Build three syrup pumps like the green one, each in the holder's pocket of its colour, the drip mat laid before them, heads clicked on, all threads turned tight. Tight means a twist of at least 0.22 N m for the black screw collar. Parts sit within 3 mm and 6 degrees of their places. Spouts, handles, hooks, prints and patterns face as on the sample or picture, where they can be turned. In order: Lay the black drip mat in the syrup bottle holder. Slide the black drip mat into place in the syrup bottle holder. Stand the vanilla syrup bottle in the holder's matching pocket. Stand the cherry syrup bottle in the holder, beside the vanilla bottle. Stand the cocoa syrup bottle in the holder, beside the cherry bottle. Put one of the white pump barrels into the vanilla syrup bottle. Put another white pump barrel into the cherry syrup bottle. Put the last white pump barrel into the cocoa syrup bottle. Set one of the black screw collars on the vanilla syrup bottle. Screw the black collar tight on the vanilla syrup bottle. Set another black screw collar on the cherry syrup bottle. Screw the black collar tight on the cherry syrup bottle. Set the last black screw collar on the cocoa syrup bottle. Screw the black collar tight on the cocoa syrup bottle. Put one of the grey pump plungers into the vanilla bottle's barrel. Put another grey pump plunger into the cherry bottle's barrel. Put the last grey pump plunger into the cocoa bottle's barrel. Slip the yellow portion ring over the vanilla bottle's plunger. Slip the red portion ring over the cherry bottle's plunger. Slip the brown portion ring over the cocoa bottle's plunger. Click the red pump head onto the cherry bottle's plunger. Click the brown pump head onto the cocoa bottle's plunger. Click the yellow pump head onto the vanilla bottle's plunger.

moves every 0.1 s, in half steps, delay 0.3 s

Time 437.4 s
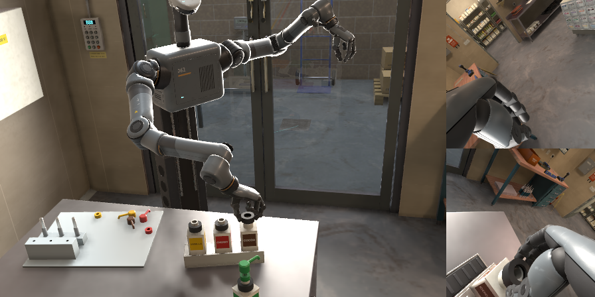C526 R505717567500600495595502530036t517519623i526573625m506571624r486543556e419658619 L616631724499600499412500548005t517464624i524443625m506443625r487460567e554632800

R494502504497500486500
R491504505495500485500
R492502503495500487500
R497504501t501524494i499487497m500490498
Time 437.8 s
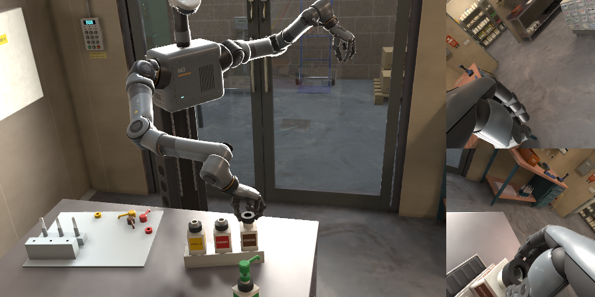C526 R505716567502600495595500530036t517519623i526573625m506571624r486543556e418659620 L616631724499600499412500548005t517464624i524443625m506443625r487460567e554632801

R503506499
R507504499501500498500
R507504499
R505502498
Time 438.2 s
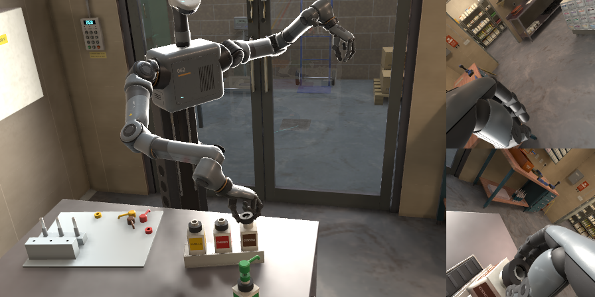C526 R503717568510599492595493530036t517520623i526573625m506571624r486543556e413662621 L616631724499600499412500548005t517464624i524443625m506443625r487460567e554632800

R503502497
R501502498503500508500
R500502500507500514500t504524494m500489496
R500502500506500516500
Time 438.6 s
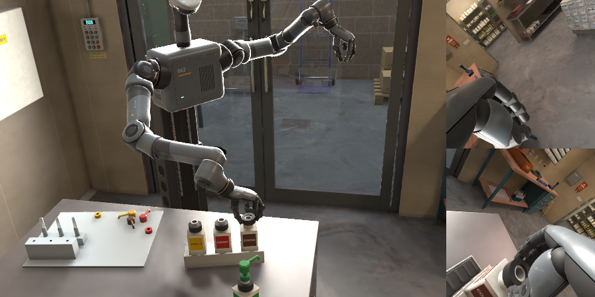C526 R505718567511599492595492530036t515520623i526573625m506572625r486543556e414662621 L616631724499600499412500548005t517464624i524443625m506443625r487460567e554632800

R500502500505500513500
R500502500503500508500
R498504499
hold
